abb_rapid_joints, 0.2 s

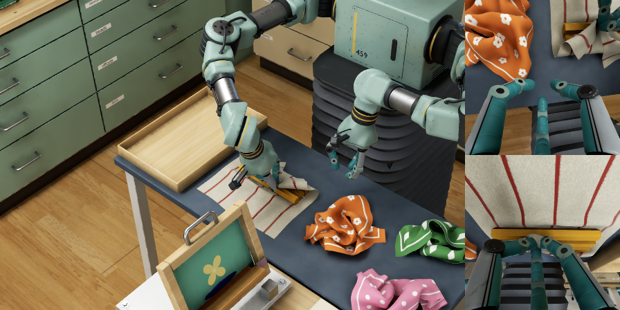R joints 95 11 -108 72 -93 107 -38, 474 -45 39, -42 0 -91, -45 -87 21, 9, tips 0 -18 140, 3 -7 146, -6 -10 146. L joints 103 36 -102 140 -126 90 14, 366 107 84, 19 -12 -98, 41 -89 19, 29, tips 0 23 147, 20 -12 146, -19 -11 147. Torso joints 298. Base. Camera 1497 855 1324, -53 -53 -66, -68 73 -5
T_ROB_R: MoveAbsJ [94.8,11.4,-108.5,72.3,-93.2,107.1,-38.5], vmax, fine, tool0;
T_ROB_R: g_MoveTo 8.6;
T_ROB_R: Set_thumb [0.0,-17.9,139.9];
T_ROB_R: Set_index [3.4,-6.8,145.8];
T_ROB_R: Set_middle [-5.8,-9.9,145.6];
T_ROB_L: MoveAbsJ [102.9,36.0,-102.1,139.8,-125.7,89.6,14.3], vmax, fine, tool0;
T_ROB_L: g_MoveTo 29.5;
T_ROB_L: Set_thumb [0.0,23.1,146.8];
T_ROB_L: Set_index [19.6,-11.5,146.3];
T_ROB_L: Set_middle [-19.4,-11.1,146.7];
Set_torso [298.2];
Set_base [0.0,0.0,0.0];

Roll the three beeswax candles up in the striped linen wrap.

T_ROB_R: MoveAbsJ [94.7,11.4,-108.5,72.3,-93.2,107.1,-38.5], vmax, fine, tool0;
T_ROB_R: g_MoveTo 42.4;
T_ROB_R: Set_thumb [0.0,-6.1,134.4];
T_ROB_R: Set_index [-35.5,-20.0,107.2];
T_ROB_R: Set_middle [35.2,-20.8,106.6];
T_ROB_L: MoveAbsJ [102.1,36.3,-103.7,140.6,-129.5,85.5,7.2], vmax, fine, tool0;
T_ROB_L: g_MoveTo 30.1;
T_ROB_L: Set_thumb [0.0,22.9,146.9];
T_ROB_L: Set_index [19.9,-11.8,146.4];
T_ROB_L: Set_middle [-19.9,-11.2,146.9];
Set_base [0.0,-0.1,0.0];
